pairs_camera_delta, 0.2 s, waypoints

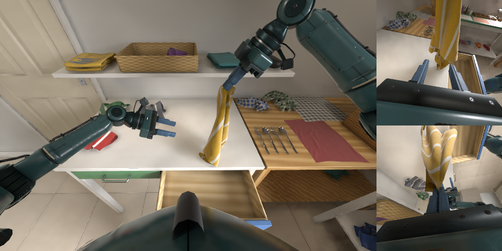R 125 -127 423, -49 58 65, -2 74 -67, 2. L -64 14 548, 91 23 34, 7 73 -68, 48. Base. Head 0 43. Camera 1404, 0 -73 -68

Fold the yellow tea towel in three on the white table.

R: position x=+0 y=+0 z=+0 grip=+2 | L: position x=-11 y=+2 z=+0 rotation rx=+0.1 ry=+0.7 rz=-0.7 | base forward=+0 left=+0 turn_left=+0.0 | head pan=+0.1 tilt=-0.2
